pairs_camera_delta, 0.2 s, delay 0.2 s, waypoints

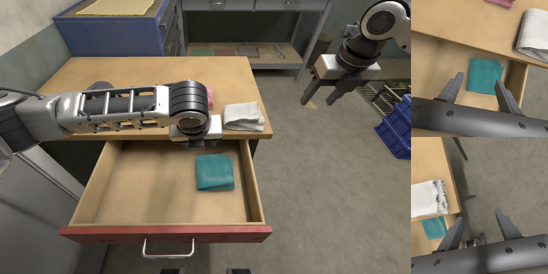R 295 -98 480, -2 47 88, 100 0 2, 60. L -14 15 493, 6 33 94, 100 -6 -4, 60. Base. Head 0 49. Camera 1228, 0 -66 -75

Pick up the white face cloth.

R: position x=+0 y=+0 z=+0 | L: position x=+21 y=-27 z=+11 rotation rx=-0.1 ry=-0.1 rz=+0.1 | base forward=+1 left=+0 turn_left=+0.0 | head pan=-0.2 tilt=+0.1
